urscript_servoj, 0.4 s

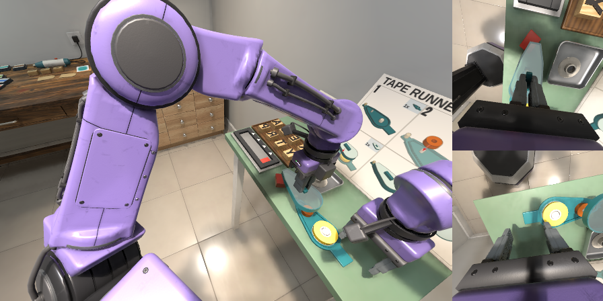R joints 125 37 69 118 87 94 -107, 404 -92 62, 1 1 -100, 49 87 1, 65. L joints 151 1 30 97 1 -69 -65, 483 68 70, 0 0 -100, 87 -50 0, 11. Torso joints 570. Base. Camera 116 49 491, 58 43 -69, 60 -80 0
servoj([2.1901, 0.6542, 1.1972, 2.0543, 1.5163, 1.6479, -1.8636]) # right
rq_move(79) # right
servoj([2.6346, 0.0186, 0.5298, 1.6927, 0.0205, -1.2126, -1.1266]) # left
rq_move(226) # left
set_torso([0.570])
set_base([0.000, 0.000, 0.0000])

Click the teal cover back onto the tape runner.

servoj([2.2690, 0.8511, 1.1312, 2.1943, 1.4805, 1.6966, -1.9418]) # right
servoj([2.6540, -0.1062, 0.6431, 1.7135, 0.0727, -1.1604, -1.0078]) # left
rq_move(255) # left
set_base([0.000, 0.000, -0.0002])
